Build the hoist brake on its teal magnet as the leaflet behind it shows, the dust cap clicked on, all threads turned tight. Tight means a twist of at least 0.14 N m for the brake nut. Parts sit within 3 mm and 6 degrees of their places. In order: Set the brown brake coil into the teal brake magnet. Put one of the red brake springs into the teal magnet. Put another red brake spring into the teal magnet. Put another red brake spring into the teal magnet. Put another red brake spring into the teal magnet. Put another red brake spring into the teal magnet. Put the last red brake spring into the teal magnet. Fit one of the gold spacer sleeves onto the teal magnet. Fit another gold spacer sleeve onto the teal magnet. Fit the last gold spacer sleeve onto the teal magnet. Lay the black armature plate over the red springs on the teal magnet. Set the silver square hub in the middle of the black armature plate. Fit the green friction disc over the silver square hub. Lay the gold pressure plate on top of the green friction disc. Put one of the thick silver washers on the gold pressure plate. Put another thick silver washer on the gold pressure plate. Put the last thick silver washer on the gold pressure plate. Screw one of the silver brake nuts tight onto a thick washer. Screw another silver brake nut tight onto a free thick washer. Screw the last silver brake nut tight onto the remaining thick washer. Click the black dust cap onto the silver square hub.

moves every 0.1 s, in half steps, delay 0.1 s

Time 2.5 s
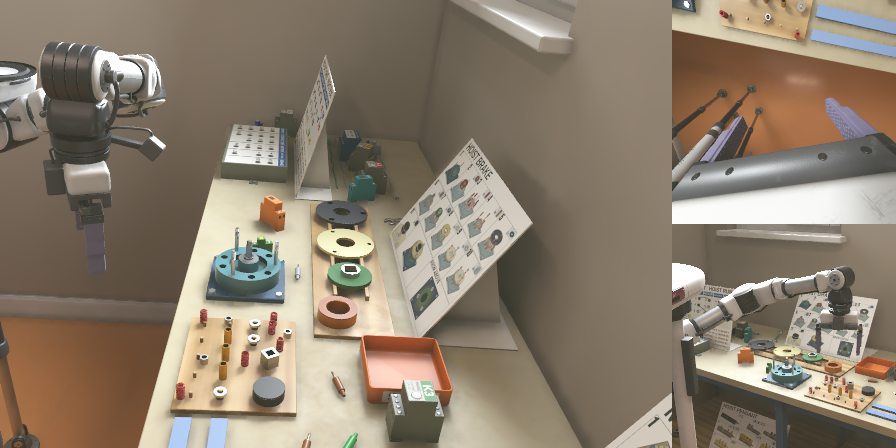C527 R425608425500600500546500411110e416576511

hold
B501500495
B503500483
B506500467
B509501451
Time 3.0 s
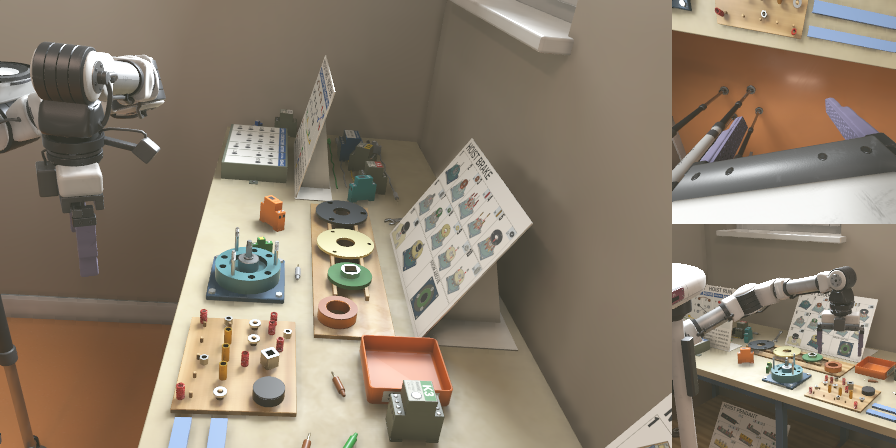C527 R422608419500600500542500409110e416576506

B512501440
B513500433
B513500431
B513500433
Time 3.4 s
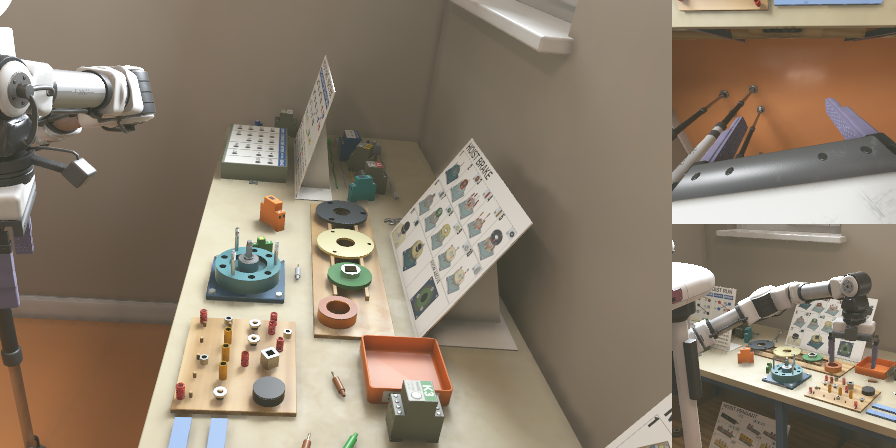C527 R409608401500600500527500404110e417576490

B511501441
B509500453
B506500469
B503500485
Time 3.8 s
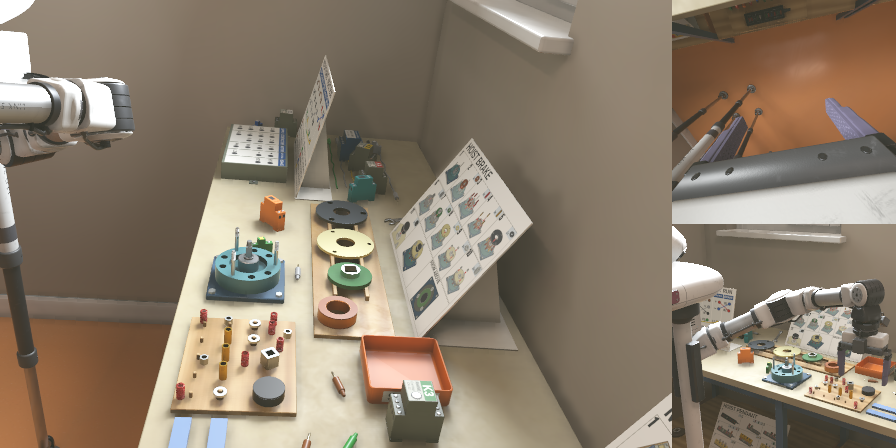C527 R392608384500600500510500401110e414576468

hold
hold
hold
hold
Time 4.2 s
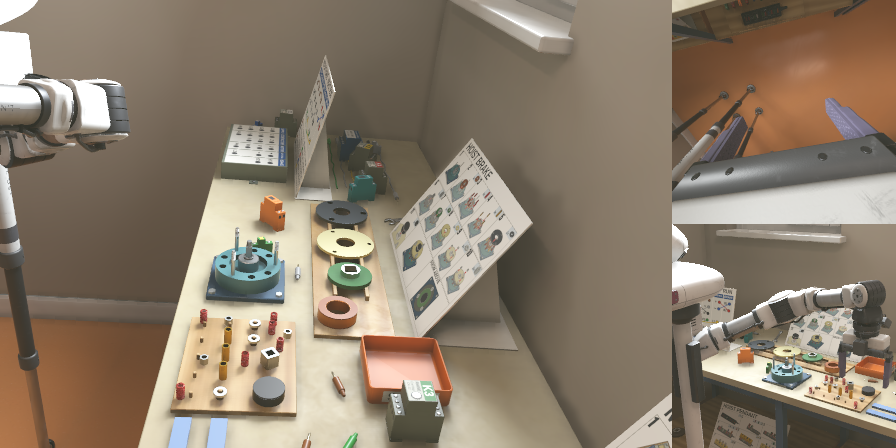C527 R391608384500600500510500400110e414576468

hold
hold
R510492508
R523484518
R550486541
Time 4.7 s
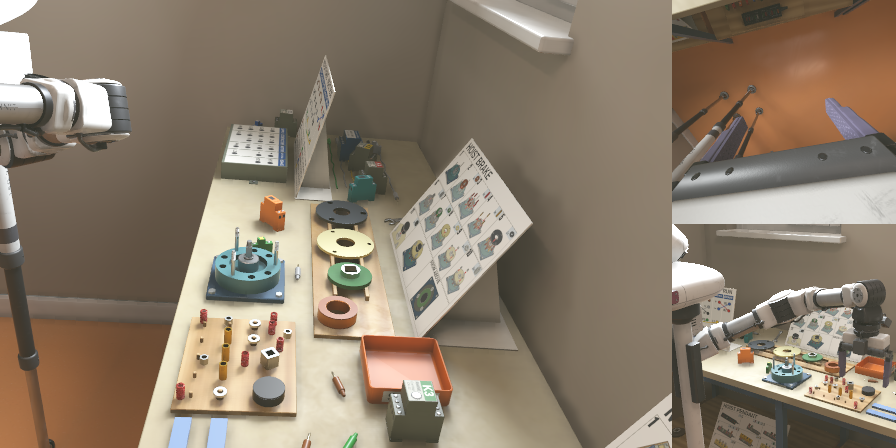C527 R393607386500600500510500400110e415575469

R572494561500500500480
R589500572
R592500576
R592500576
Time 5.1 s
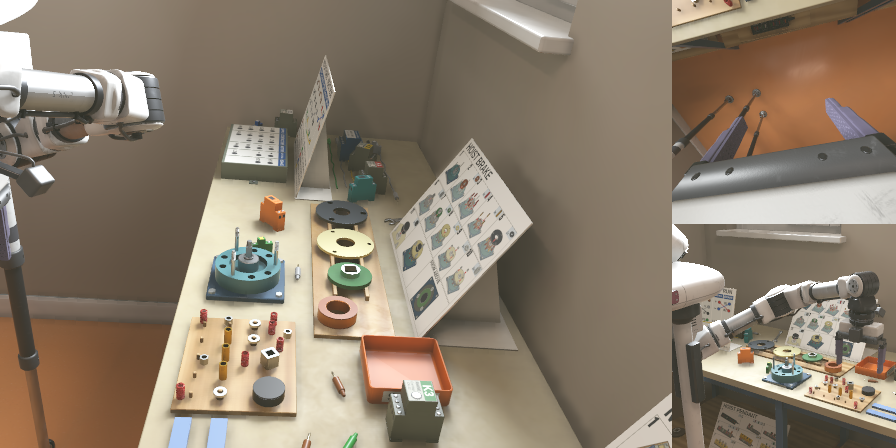C527 R410606399500600499510499400110e427575484

R590500575
R590500575
R590500575
R590500575502498501500
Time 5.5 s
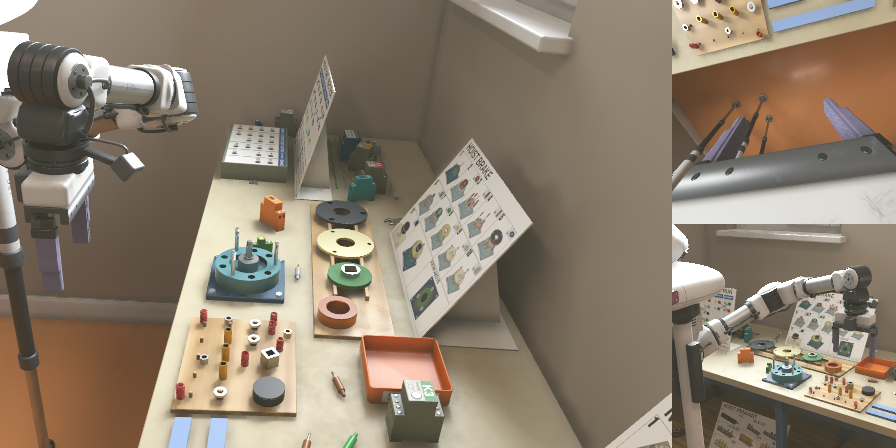C527 R428606414500600499510499400091e435576500

R590500575
R590500575
R590502575501500498500
R590500575
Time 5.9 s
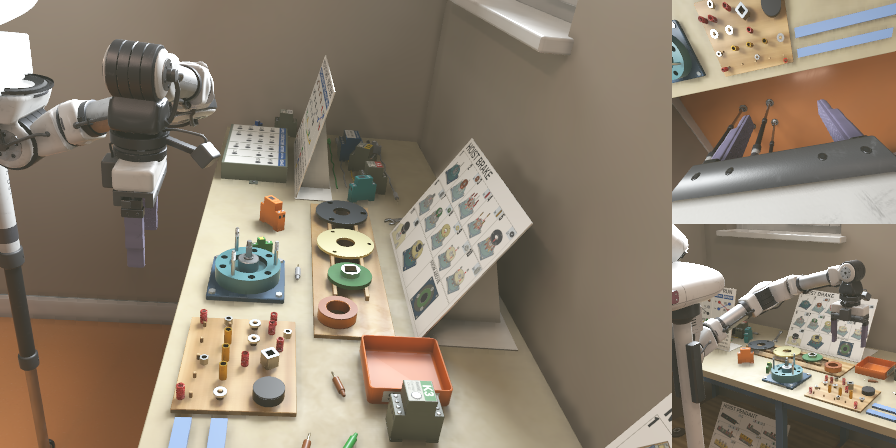C527 R445606428499600500511500401090e438577511

R591500573
R591500573500498500500
R590500575
R590502575
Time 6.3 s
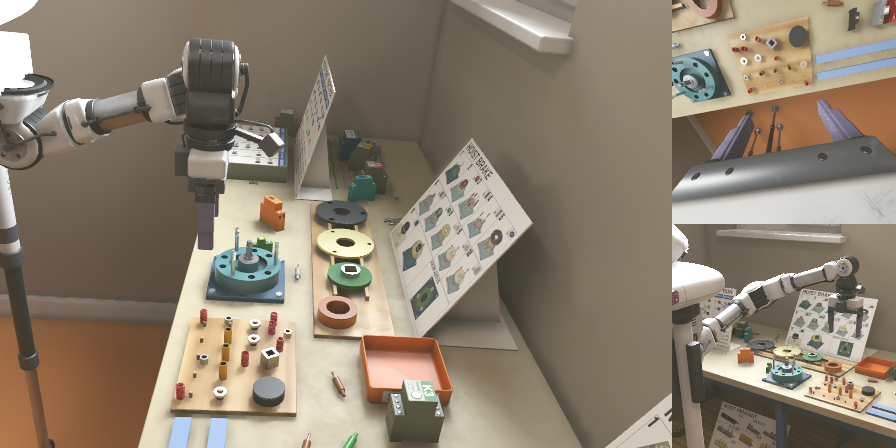C527 R466606445499600500511500401090e440580526

R590506575
R591512573
R591518573
R587528571
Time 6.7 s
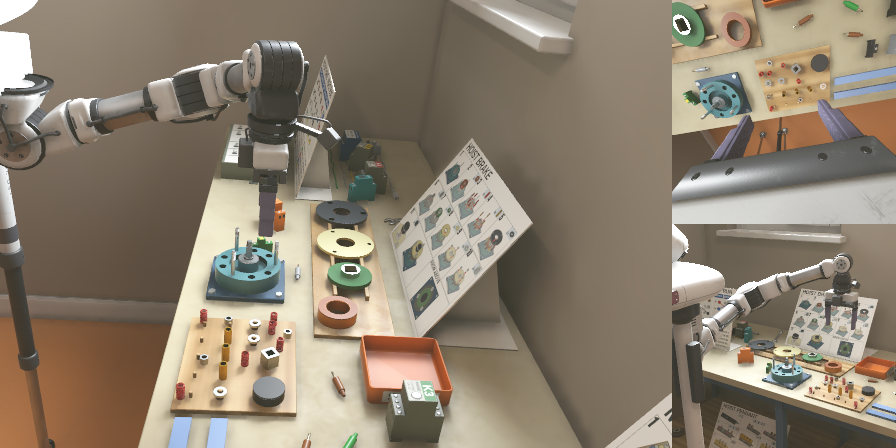C527 R485608460499600500511500401090e441582532

R585538571e499504523
R581550566e500506522
R576560562501498498500
R566576554
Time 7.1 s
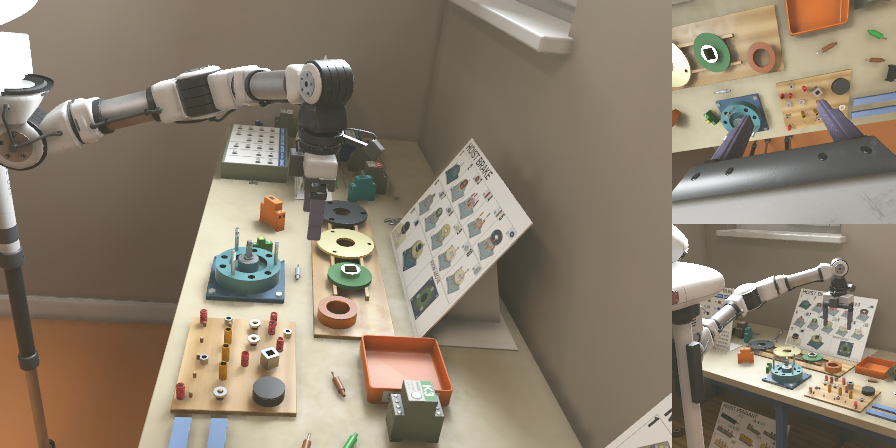C527 R502618474500600500512500401090e442584537

R558588548
R546598539
R535604530
R525610519
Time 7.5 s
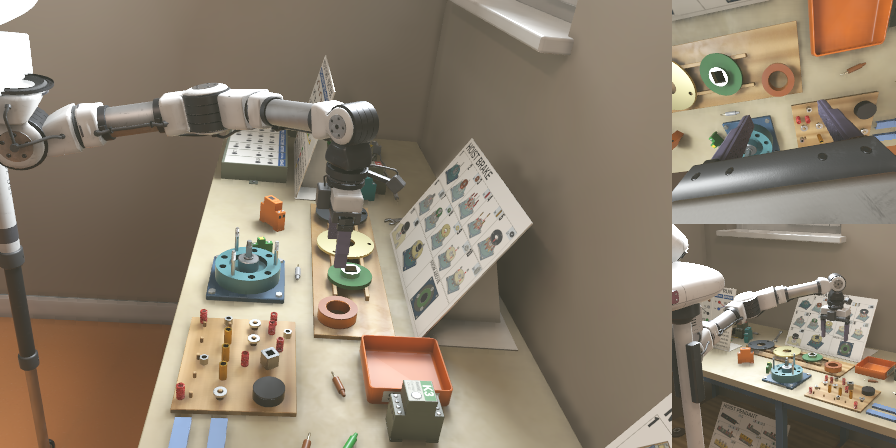C527 R512638482500600500512500401090e444594540

R515606511
R507584505
R502556501
R500528500
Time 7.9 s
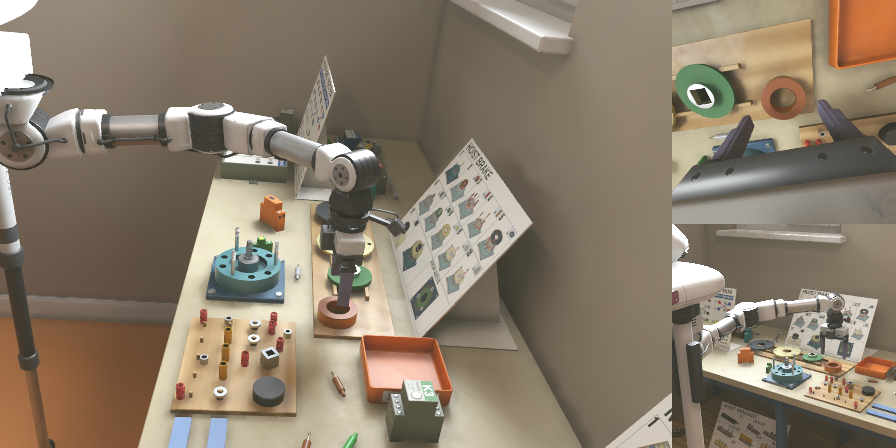C527 R514654484500600500512500401090e445602541

hold
hold
hold
hold
R502520501500498500500
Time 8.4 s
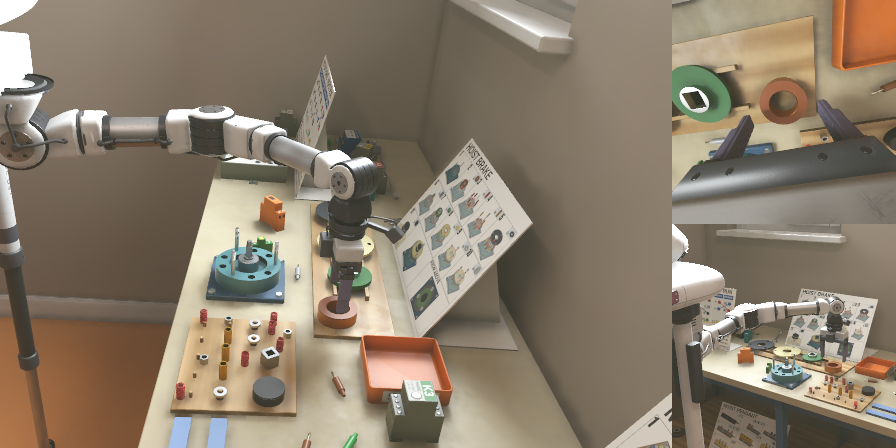C527 R514657484500600500512500401090e445604542

R504540502
R504544502
R501532498
R498516499
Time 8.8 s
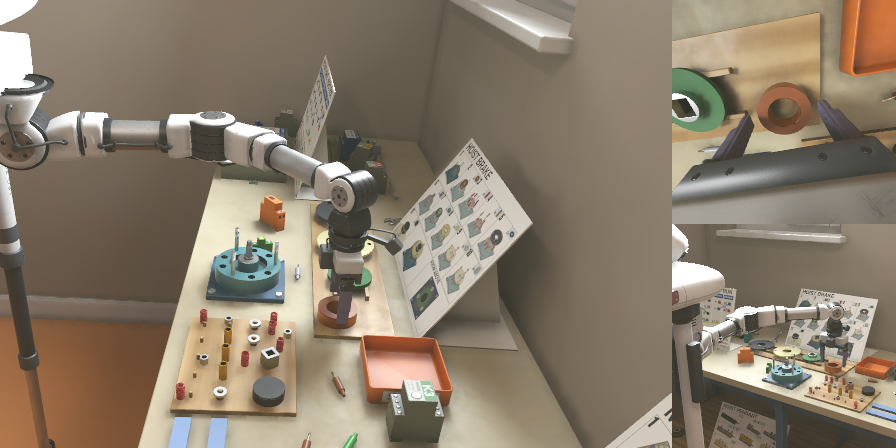C527 R514664484500600500513500401090e445607542

R500506500
hold
R500500500498500499480
hold
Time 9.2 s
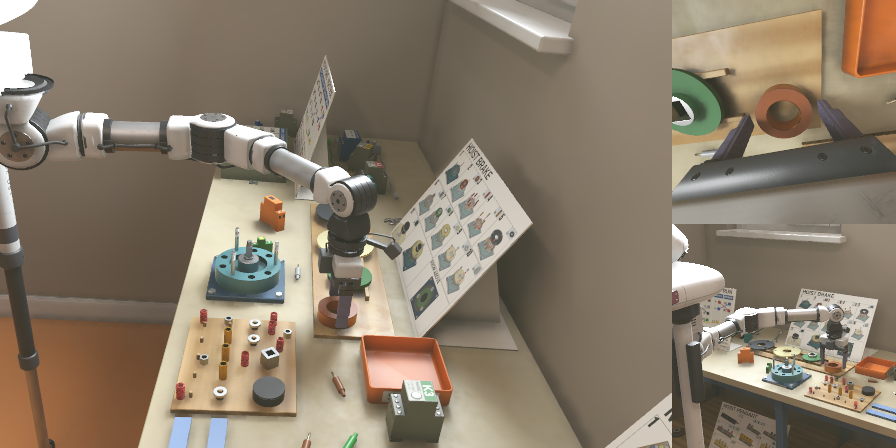C527 R514665484500600500513500401090e445608542

hold
hold
hold
hold
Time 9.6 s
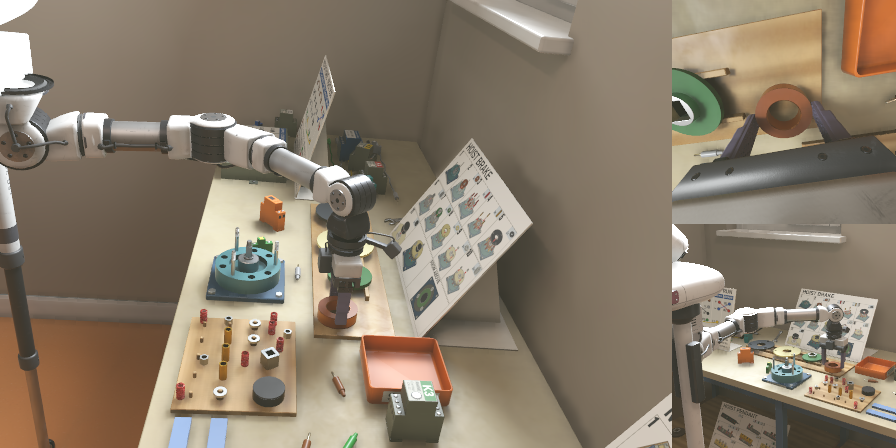C527 R514665484500600499513499401074e445608543

R500498500
R500484500500500500495
R500466500
R497434501
R489410506500502500500
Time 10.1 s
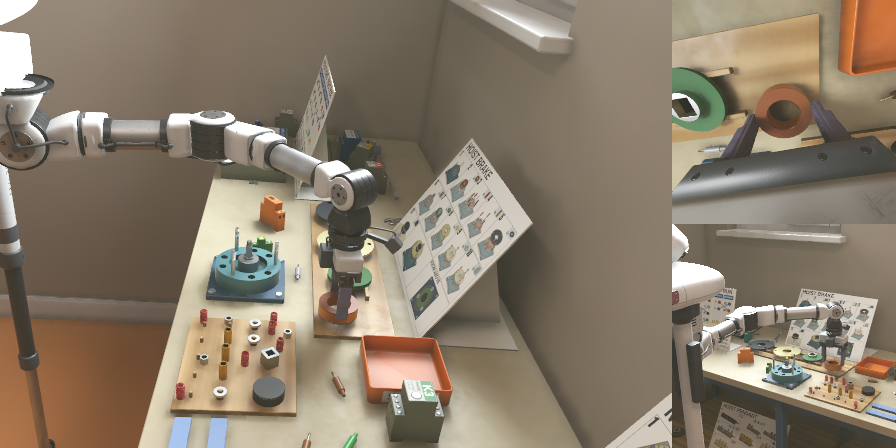C527 R514659484500600499513499401074e445605543

R472402514
R454410526500502500500
R436428538502502501500
R422448547
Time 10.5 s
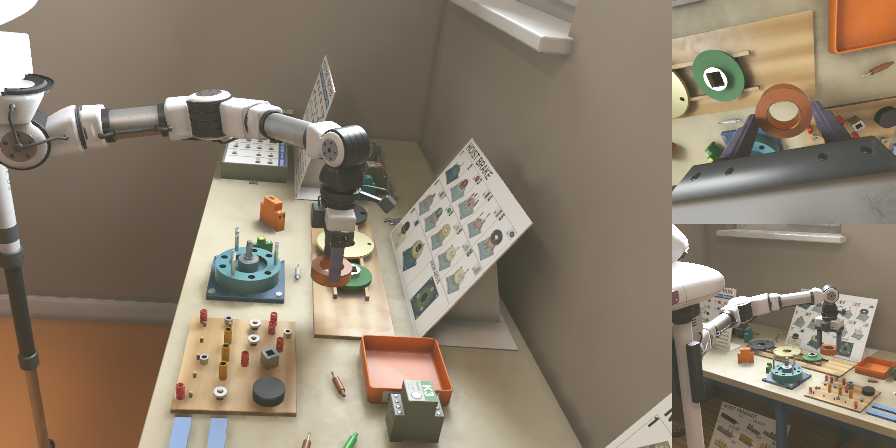C527 R506641489501600500511499401074e441595552

R411470552499502502500
R406484554499504502500
R405494556
R406498554
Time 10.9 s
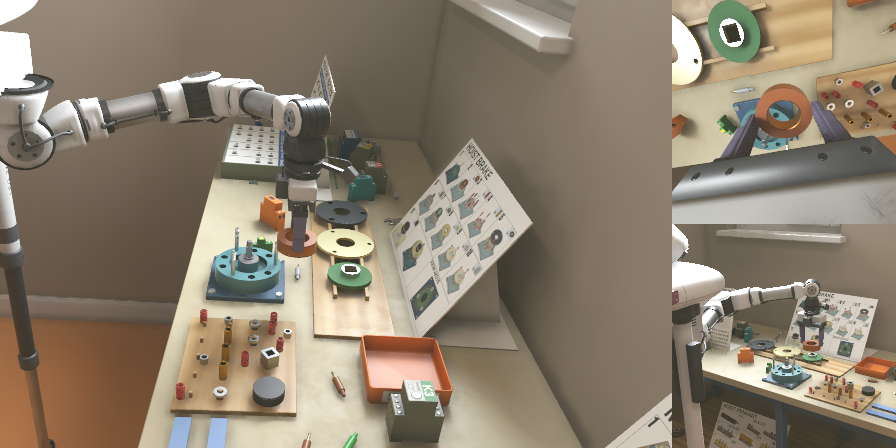C527 R487637499501600500509500400074e433593571

R406504554499502502500e448514582
R409514551
R436542538499502502500
R465568520
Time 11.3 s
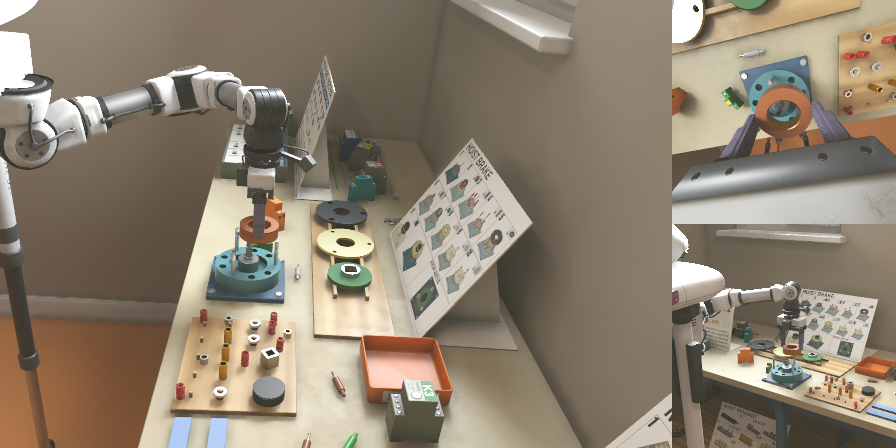C527 R470640509501600499508499400074e423596586

R486568507
R495546502
R500520500
hold
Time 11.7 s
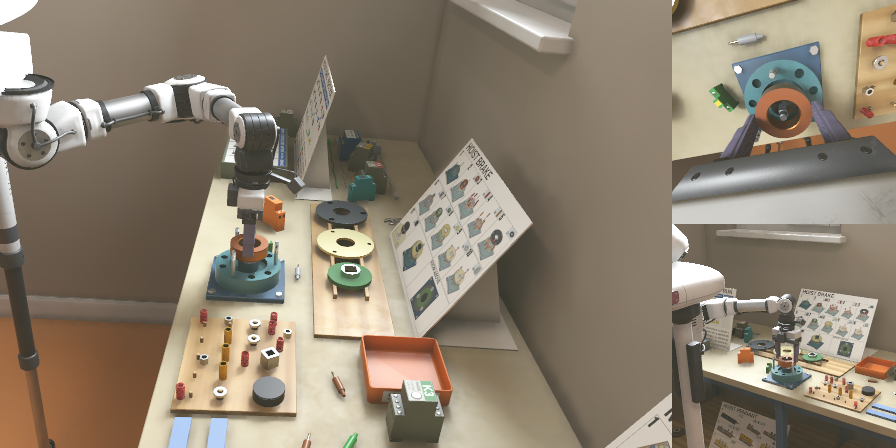C527 R469651510500600499508499400074e422602588

R500498500
hold
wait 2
R500508500
R500516500
